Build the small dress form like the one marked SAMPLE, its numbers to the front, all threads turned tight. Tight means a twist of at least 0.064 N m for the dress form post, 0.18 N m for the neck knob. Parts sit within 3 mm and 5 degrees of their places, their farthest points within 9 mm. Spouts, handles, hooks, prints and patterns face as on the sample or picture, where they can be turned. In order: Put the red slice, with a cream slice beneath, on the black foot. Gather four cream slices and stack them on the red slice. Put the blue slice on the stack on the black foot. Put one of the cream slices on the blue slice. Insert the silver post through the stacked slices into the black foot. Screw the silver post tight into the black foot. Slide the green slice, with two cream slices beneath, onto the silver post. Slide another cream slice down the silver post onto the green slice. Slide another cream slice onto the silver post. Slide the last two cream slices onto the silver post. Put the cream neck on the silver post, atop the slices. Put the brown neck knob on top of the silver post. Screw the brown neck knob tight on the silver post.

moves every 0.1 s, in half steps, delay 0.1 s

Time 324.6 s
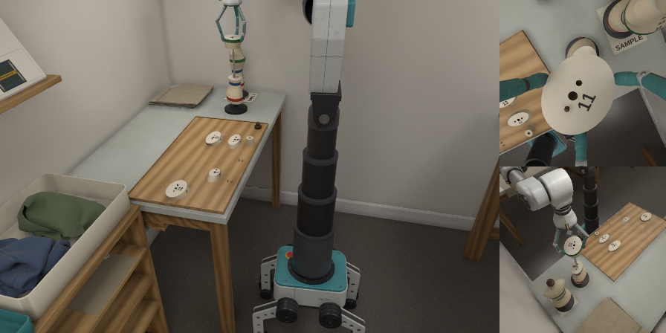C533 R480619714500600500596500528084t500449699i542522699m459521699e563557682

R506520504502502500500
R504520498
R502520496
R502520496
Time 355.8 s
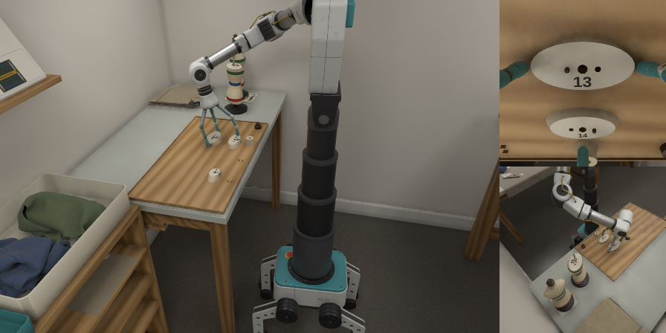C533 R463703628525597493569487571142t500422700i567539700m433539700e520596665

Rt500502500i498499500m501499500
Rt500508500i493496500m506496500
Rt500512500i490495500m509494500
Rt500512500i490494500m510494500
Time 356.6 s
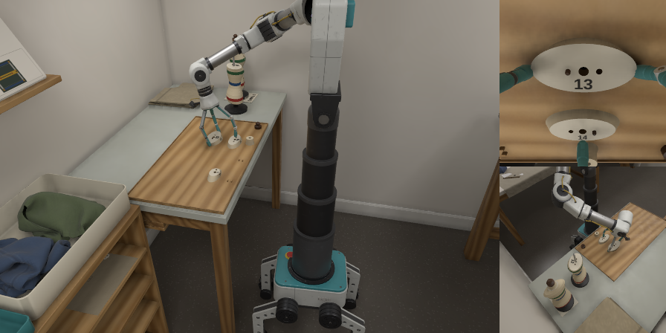C533 R463703628525597493569487571124t500430700i560536700m443533701e520596664

hold
hold
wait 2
R502482498
R502466498
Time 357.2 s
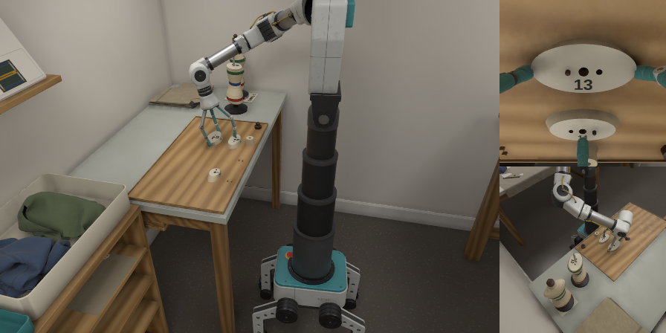C533 R463703628525597493569487571121t500431699i560536700m446531700e520596664

R500436506
R499414516500496500500
R497398540500490500500
R496394564500486500500
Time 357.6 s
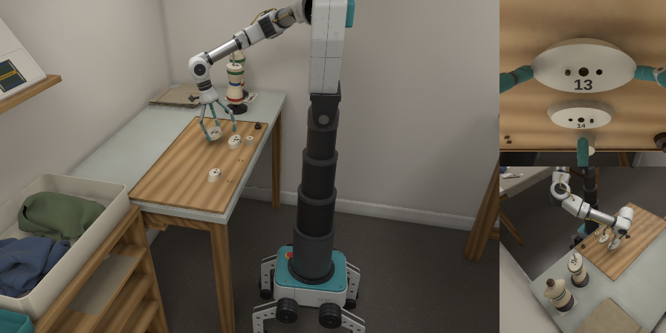C533 R463694630525597493569487572121t500431699i560536700m446531700e522591668

R495394582500482500500
R494396591500480498500
R494398593500478498500i495493500
R494398593500478498500
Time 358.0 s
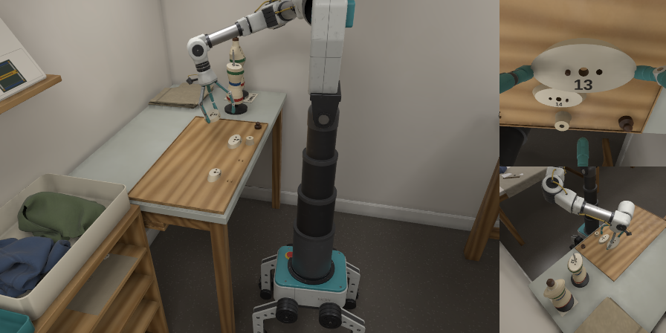C533 R462677644525597496561488578121t500431699i560536700m446531700e526582673

R494396595502478500500
R494396593502478500500
R494396593502478500500
R494398593500480500500
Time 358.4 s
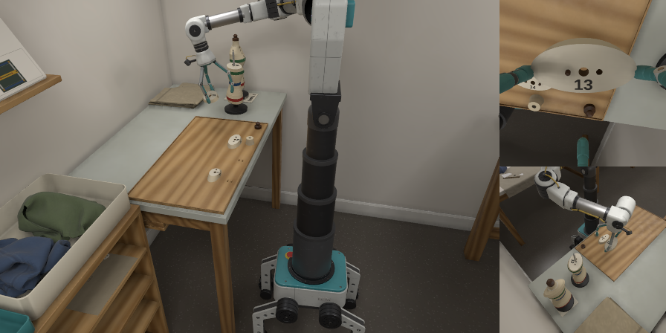C533 R460660660526597499551487585121t500431699i560536699m446531700e529575675

R494398593500480500500
R494398595500478500500
R494396595502478500500
R494396593502478500500
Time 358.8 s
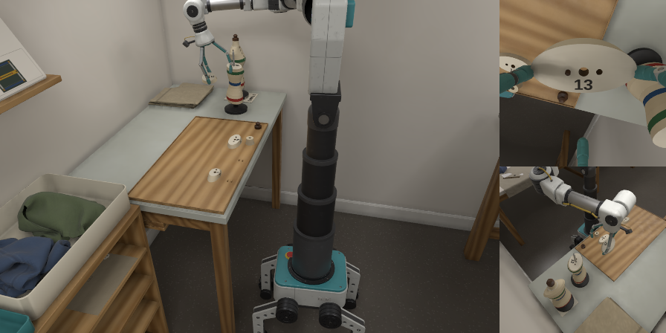C533 R459644676526597502540488591121t500431699i560536699m446531700e530568677

R494398593502478500500
R494402595500478500500
R493416605502476500500
R493436611502474500500
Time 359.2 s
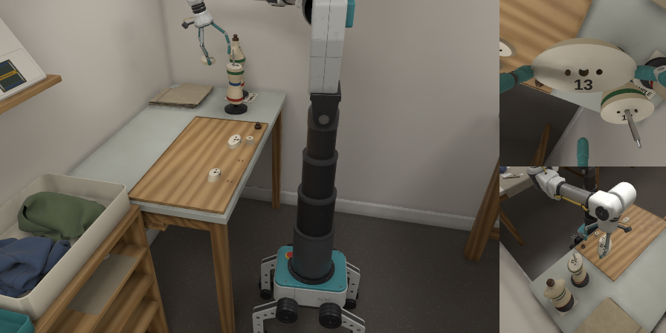C533 R457628692525597505529488595121t500431699i560536699m446531700e528563677

R495464605502476500500
R496486588502478500500
R498496556
R500498528
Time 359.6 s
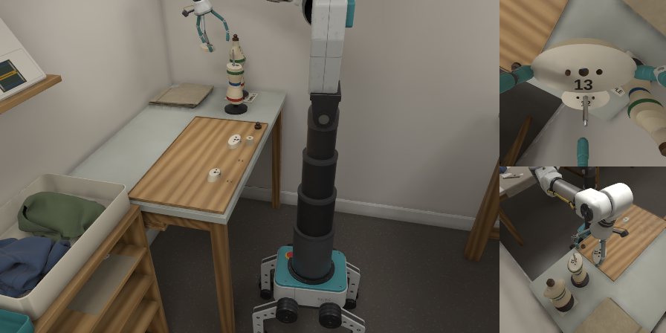C533 R456623708524597508517488598121t500431699i560536699m446531700e524560675

hold
hold
hold
hold
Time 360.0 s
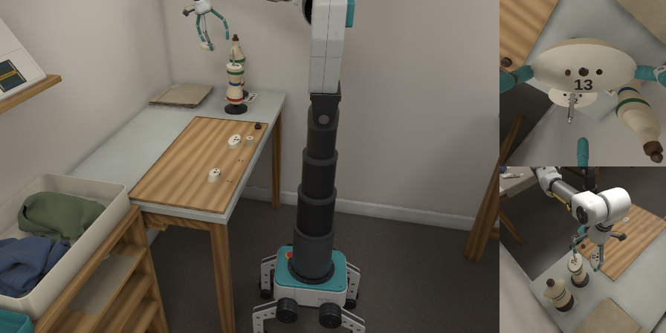C533 R455623712524597509514487598121t500431699i560536699m446531700e523559675

hold
hold
R504498494
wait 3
R532496502
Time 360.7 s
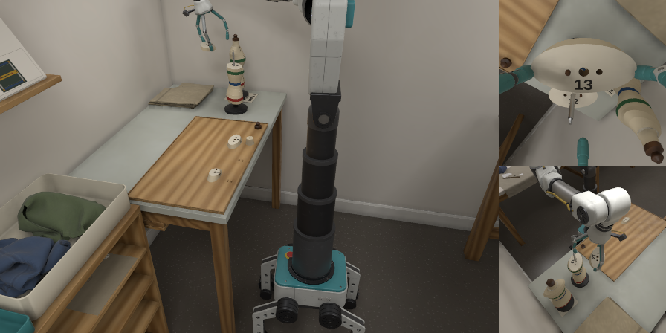C533 R456623712524597509514487598121t500431699i560536699m446531700e523559675

R563494508
R595494514498500502500
R611494517
R617494516498498502500
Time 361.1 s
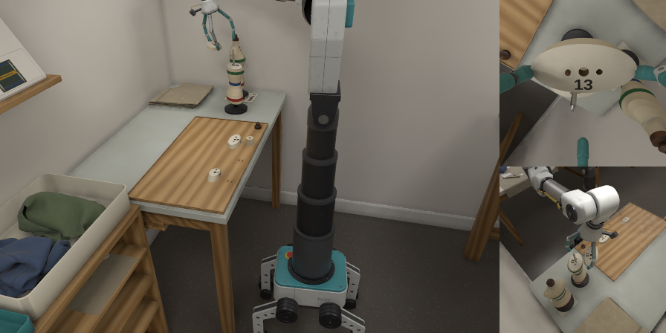C533 R468623714524597509514487598121t500431699i560536699m446531700e536560679

R613496517498498502500
R591504512
R565514506
R534522502
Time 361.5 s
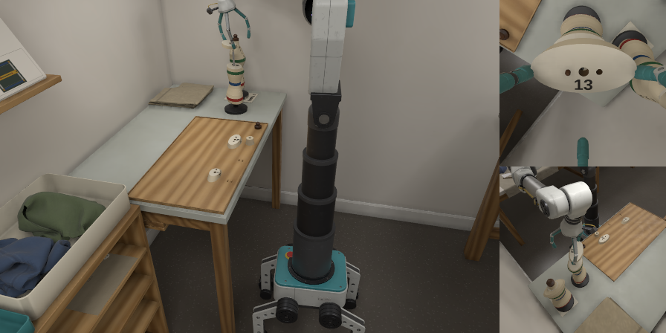C533 R482623717522597509513488598121t500431699i560536699m446531700e550559682

R516522499
R506522498
R504520496
R504520496
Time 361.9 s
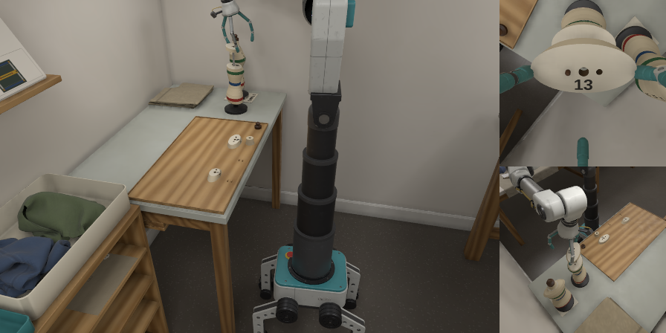C533 R485628717523597508513488598121t500431699i560536699m446531700e554559682

R504522496
R502532496
R502546498
R502558498
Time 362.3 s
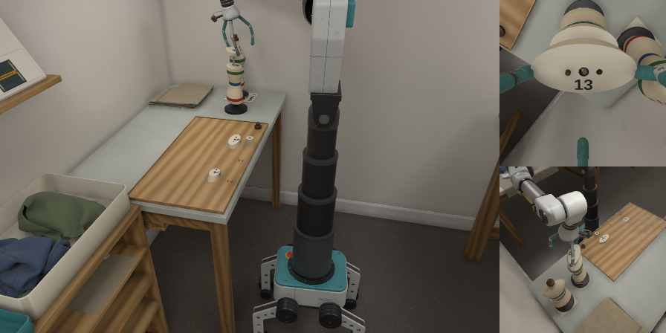C533 R485634717523597508513488598121t500432699i560536699m446531700e554560682

R502564498
R502556496
R502542496
R502528496
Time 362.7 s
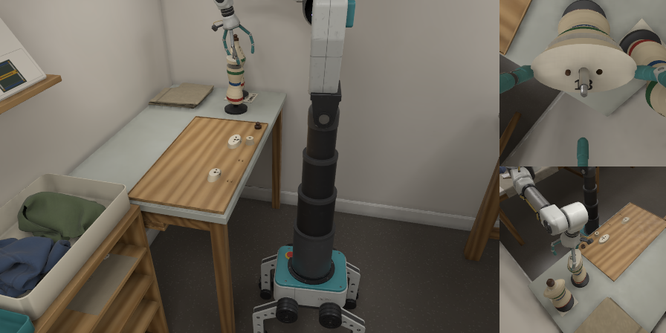C533 R485643717523597508513488598121t500432699i560536699m446531700e553562682

R502520496
hold
hold
hold
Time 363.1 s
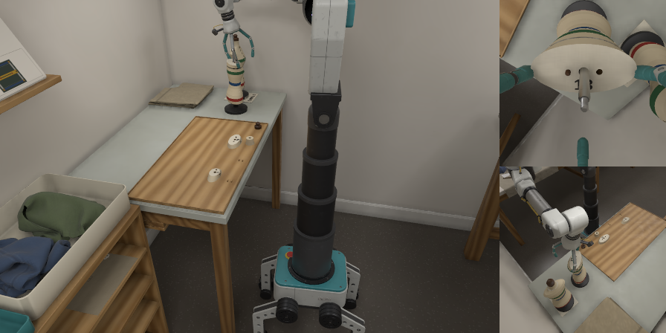C533 R485646717523597508513488598121t500432699i560536699m446531700e553563682

hold
Rt500503500i498496500
Rt500499500i500499500
Ri501500500m499501500
Rt500498500i501501500m498501500
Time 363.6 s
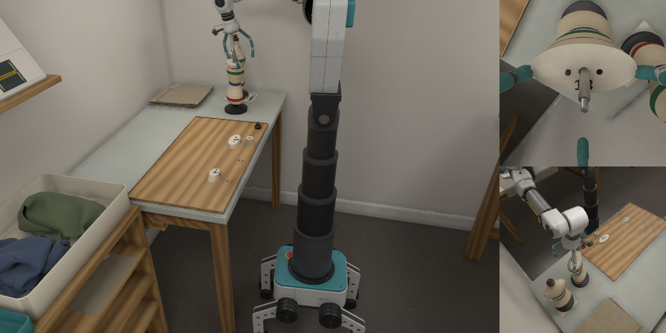C533 R485646717523597508513488598123t500430699i561537699m446532700e553563682

Rt500498500i502501500m497502500
Rt500497500i503501500m497502500
Rt500493500i506503500m490505500
Rt500495500i504501500
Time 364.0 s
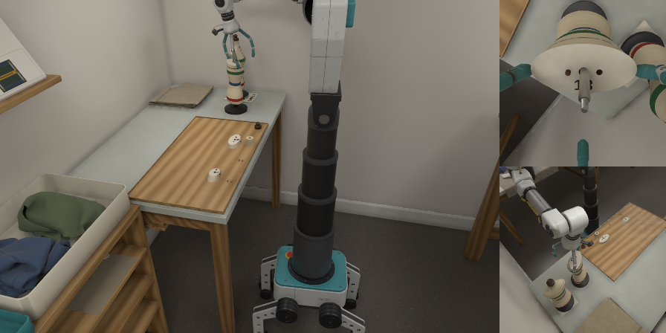C533 R485646717523597508513488598132t500426699i564538699m441535700e553563682

hold
Rm498501499
Rm499501499
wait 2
R504482498
R504468498
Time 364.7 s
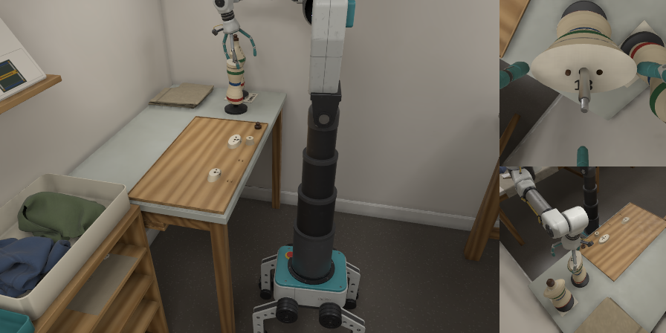C533 R485646717523597508513488598140t500423699i566539699m434538699e553563682

R502464498
R502472496t500504500i497498500m503498500
R496486494t500506500i495497500m505497500
R491496493t500506500i495497500m505497500e488498499
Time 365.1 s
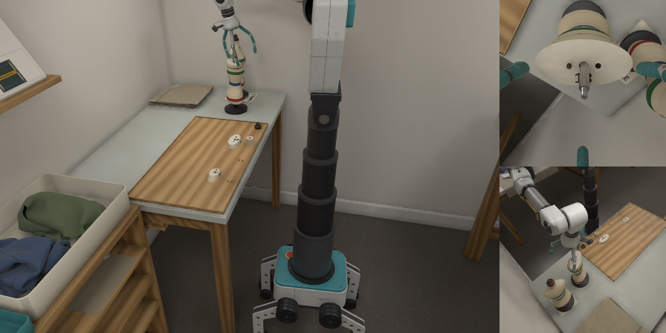C533 R485642717522597508513488598136t500426699i565538699m436537699e554562682

Rt500505501i494497501m505497501
R496498494t500516501i481489501m519489501
Rt500501500i499499500m501499500
Rt500499499i502501499m498501499
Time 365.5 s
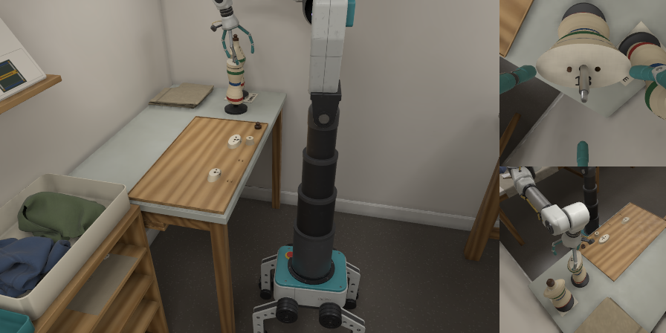C533 R484642716523597508513488598106t500439700i551530700m449529700e552561682

Rt500498499i504502499m496502499
R502498496t500502500i499500500m501500500
R502506496m501500500
R502516496
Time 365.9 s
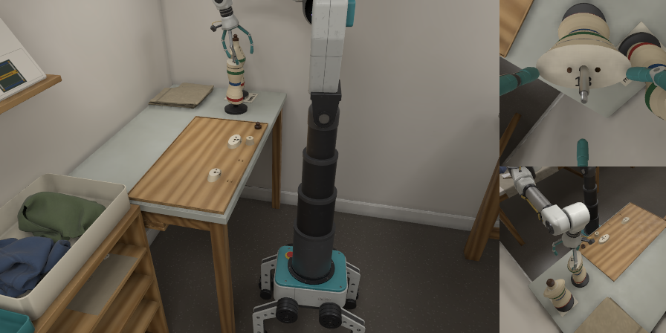C533 R484642716523597508513488598114t500436699i555532699m445532700e552561682

R502522498
R502524498
R504520498i501498500
hold
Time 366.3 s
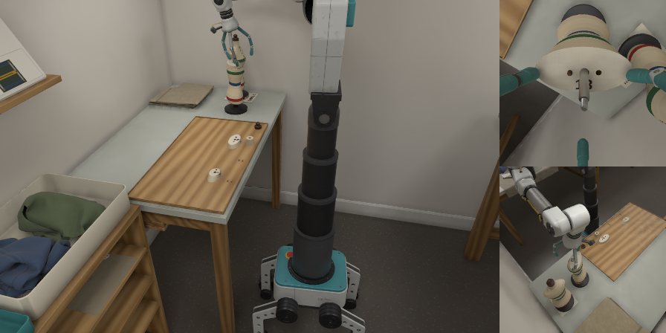C533 R483645716522597509514488598114t500437699i553534699m445532700e552562682

R504514498i503497501
Ri503496501
hold
Ri504495502
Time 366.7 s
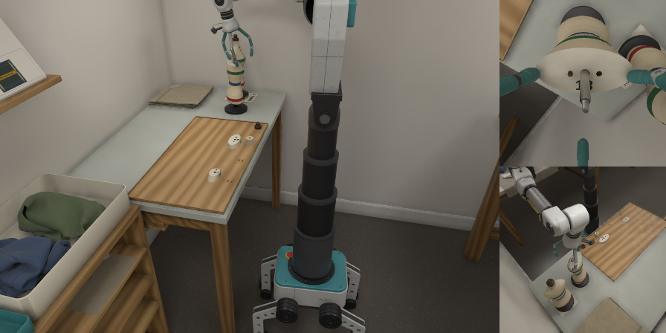C533 R483645716521597509514488598114t500437699i553534698m445532700e553562682

R504496500
R504468500t500499500i505494502
R502430498
R502392496i501498500
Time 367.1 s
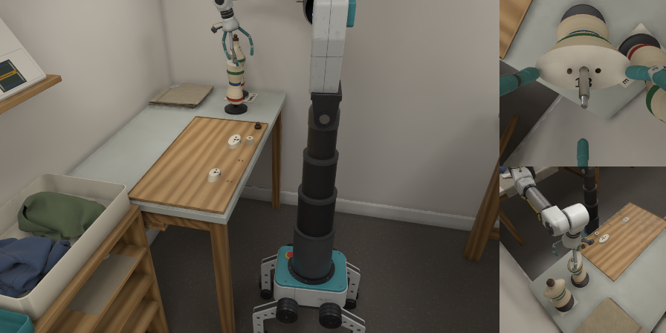C533 R483641717522597509513488598115t500436699i558529700m445532700e553561682

R503378482502504500500t500506500i495501499m505497500
R501388458502508504500t500512500i490499499m510494500
R493416424503514508500t500512500i490497499m510494500
R489450394503522510500t500512500i489495500m510494500
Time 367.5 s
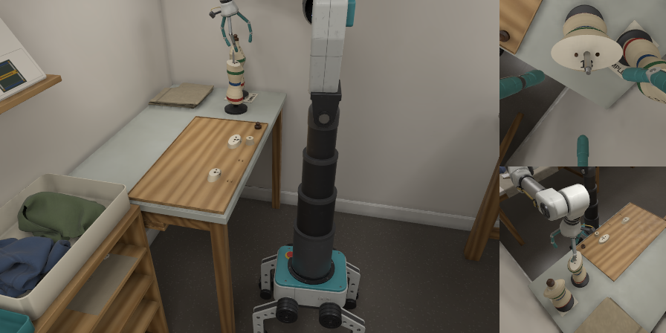C533 R483624712520598509517488598096t500447699i549528699m454527699e555558682

R486478373505526512500t500512500i489494500m510494500
R487498361505528512500t500512500i489494500m510494500
R484510357505530514500t500505500i490495500m504497500
R485522359505530514500t500504500i496498500m504497500
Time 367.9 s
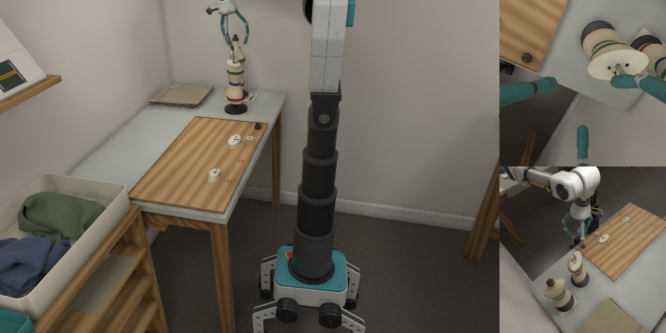C533 R480622691515598510532486594068t500461699i536520699m464520699e558558682

R485538361505528514500t500501500m501499500
R485550365505528514500t500509498i491494498m512494498
R487560369507526512500t500501500i498499500m502499500
R488566373507526512500t500507499i491495499m509495499e470512500
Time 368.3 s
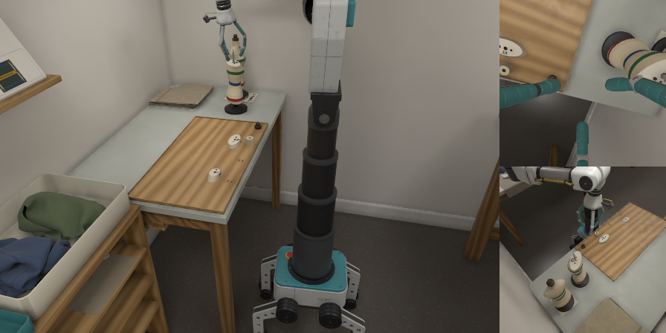C533 R477630669509599512548485587053t500466698i529516698m472516699e556560682

R488568375507526512500t500496501i503502501m496502501
R486568375507526512500
R486570373509526511500
R486570373509526509500
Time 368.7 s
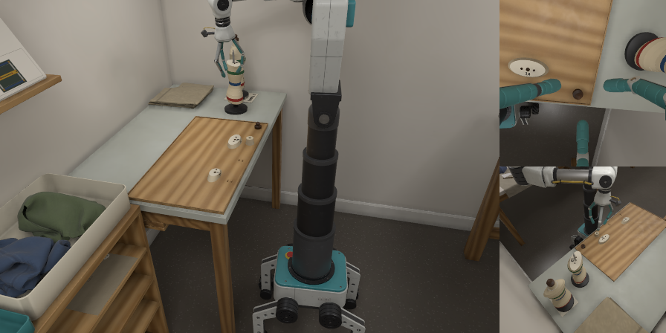C533 R474641649505599516561485578060t500463699i531518699m469518699e547563681

R486570373509526509500
R486570375509526509500
R486570375511526509500
R486570373511526509500e393556453
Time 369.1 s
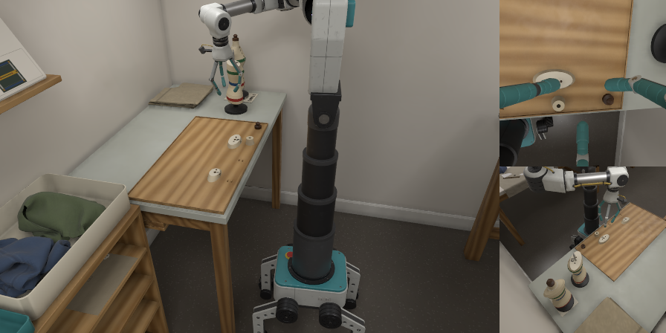C533 R471653629503598520572484568061t500463699i532518699m468518699e531571677

R486570373511526509500
R486570373511526509500
R486570373513526509500
R484570375513526507500
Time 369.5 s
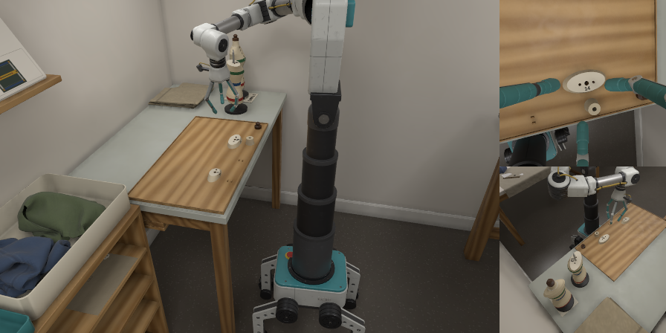C533 R468665609502596527582484555061t500463699i532518699m468518699e511582665

R484570373513526507500
R484570373513524507500
R486570373512524505500e416566381
R486570373512524505500e416546375
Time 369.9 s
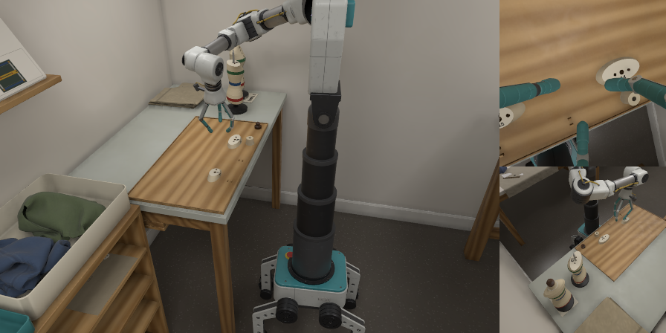C533 R465677590503594533589482542061t500463699i532518699m468518699e495595647

R484570373512526505500e421538369
R484570375514526505500e425526361
R485570389512522505500e443526371
R488566413508518503500
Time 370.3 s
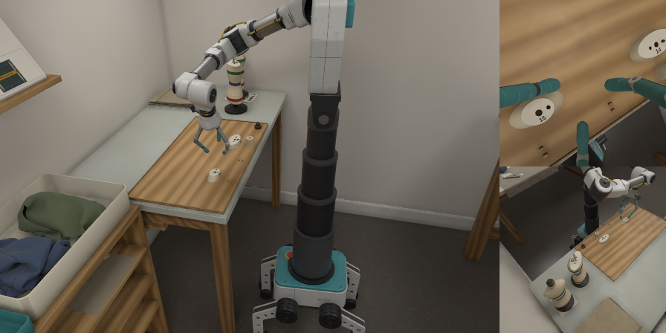C533 R462689570506591540595482527061t500463699i532518699m468518699e482600623

R492552442504512504500
R498532470502506502500
hold
hold
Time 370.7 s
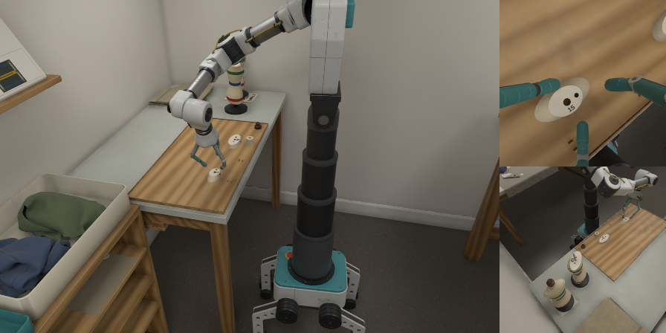C533 R461695563508590542596482521061t500463699i532518699m468518699e481604615

hold
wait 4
R500498500
hold
hold
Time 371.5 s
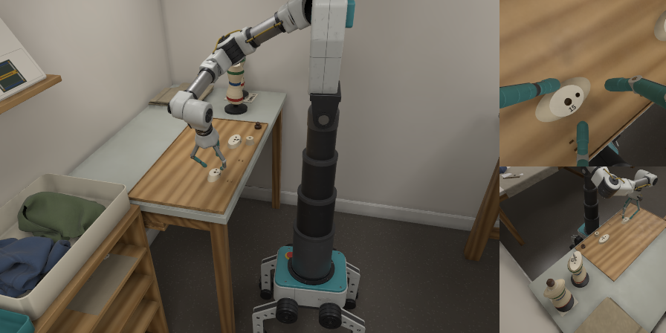C533 R461696563507591542596482522061t500463699i532518699m468518699e481604615

R502498498
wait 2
R502518498
R502538500
R504548500
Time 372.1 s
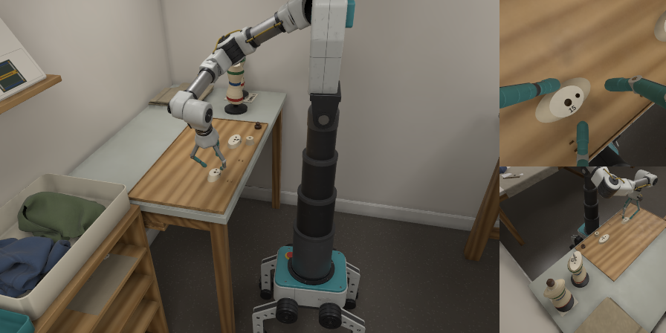C533 R461697563507591542596482522061t500463699i532518699m468518699e481605614

R504544500
R502530498
R502516498
hold
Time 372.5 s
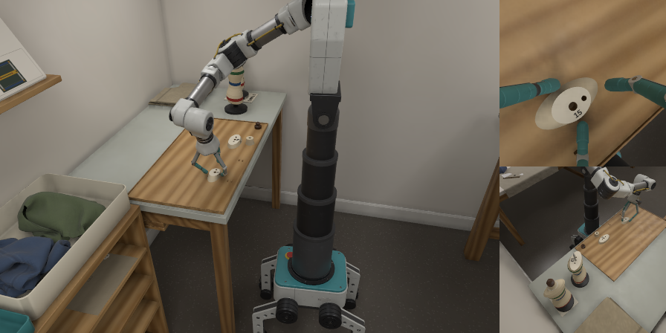C533 R462704563507591542596482522061t500463699i532518699m468518699e482607613

Rt500503500i498499500m502499500
Rt500508500i493496500m506496500
Rt500512500i490494500m509494500
Rt500512500i490494500m509494500
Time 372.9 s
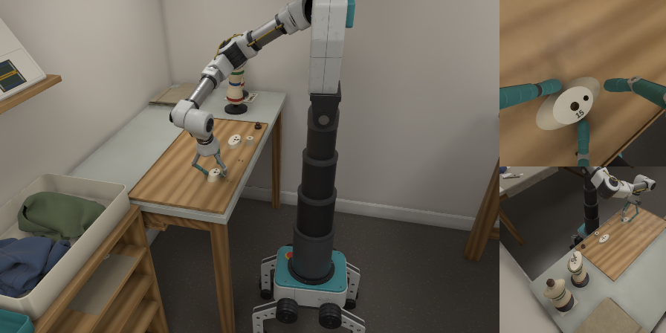C533 R462704563507591542596482522055t500466699i529517699m471518699e482607613

Rt500501499i499499499m502498499
Rt500503498i497498498m506493497
Rt500507497i492496497m511489496
Rt500510498
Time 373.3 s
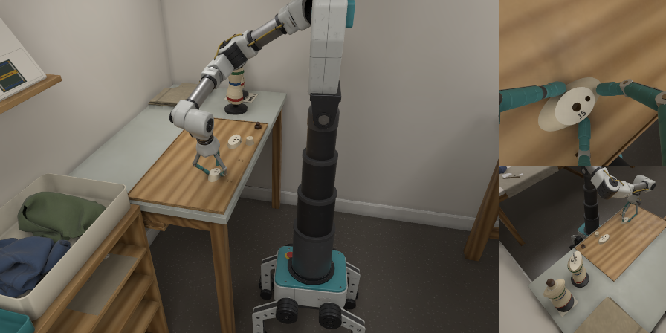C533 R462705563507591542596482522042t500470699i521512698m476516699e482608613

Rt500512498i492496498m512489497
Rt500512498
Rm510486497
Ri499499500
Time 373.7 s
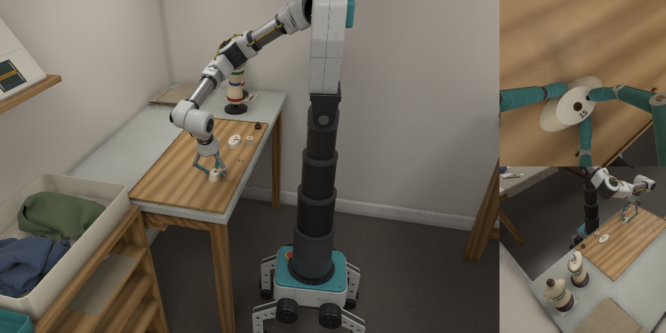C533 R462705563507591542596482522033t500473699i511507696m478518699e482608613

hold
hold
R502494498m510484496
R502490498
R500476498
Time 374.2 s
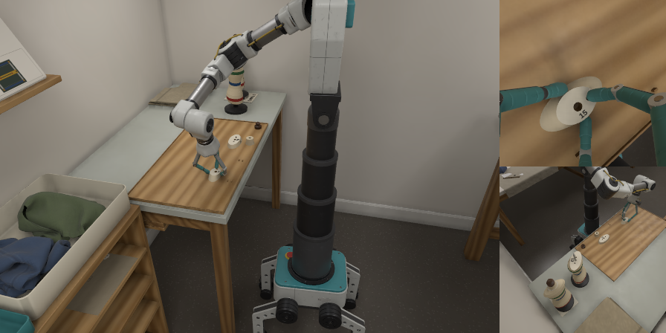C533 R462704563507591542596482522033t500472699i511506696m477517699e482607613

R502460504
R512444523
R523440549
R537456580
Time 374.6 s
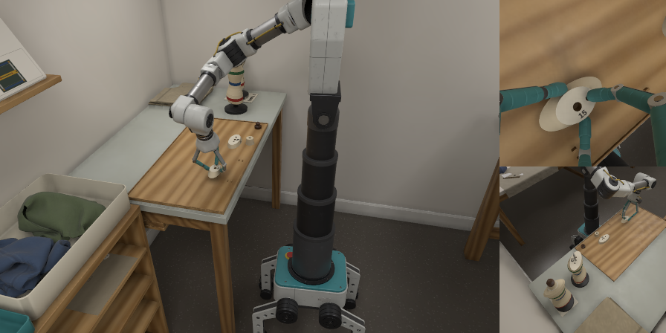C533 R462698565507591542596483522033t500472699i511506696m477517699e482604618

R545476603
R552492617
R554498623
R554500623502498500500
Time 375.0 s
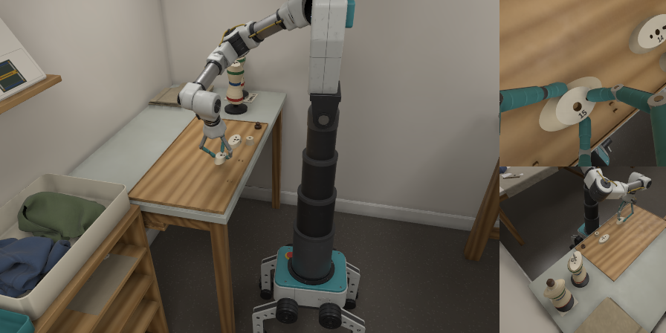C533 R469694582507591541596483522033t500472699i511506696m477517699e489600636

R554502623m510484496
R554502623502498498500
R552502619
R547500605
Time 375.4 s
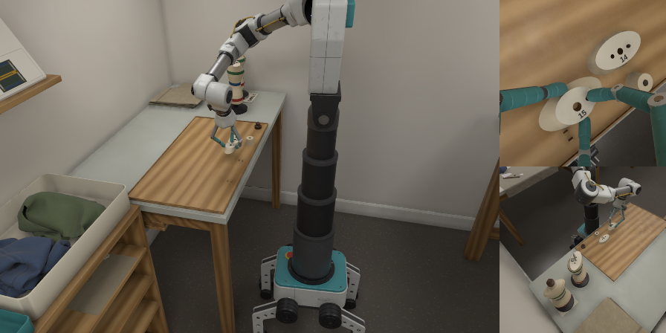C533 R478695603507591542596482523033t500472699i511506696m476516699e501595652

R540500586
R526498552
R514498525
hold
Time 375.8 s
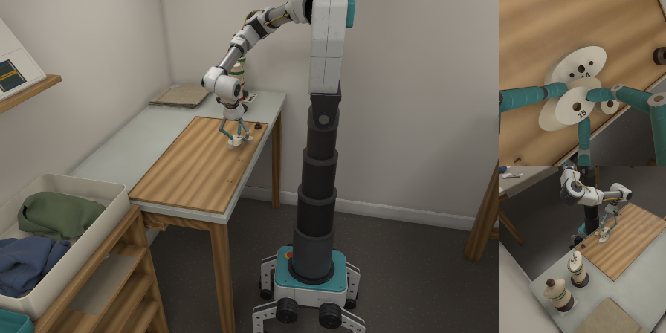C533 R483695616507591542596482523033t500472699i511506696m476516699e509591660

hold
hold
R489496521500502502500
R477494542m510484496
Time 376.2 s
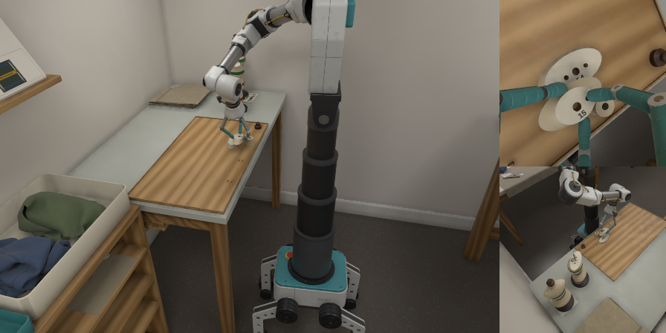C533 R484695617507590542596482523033t500472699i511506696m476516699e509591661

R470498554498504502500
R473506550498506502500
R482510535
R491510517
